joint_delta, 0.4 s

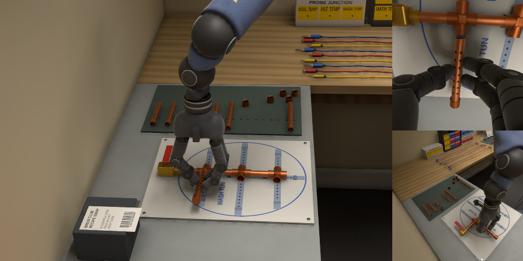R joints 121 1 -125 100 -48 25 -19, 706 157 52, -1 4 -100, -89 -46 -1, 8, tips 0 -16 176, 15 15 177, -15 15 177. Torso joints 552. Base. Camera -18 1129 913, 51 -68 -52, -82 -58 -5

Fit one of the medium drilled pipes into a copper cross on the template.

R488493497501503488494492t500517492i500487495m500488495 B500500500
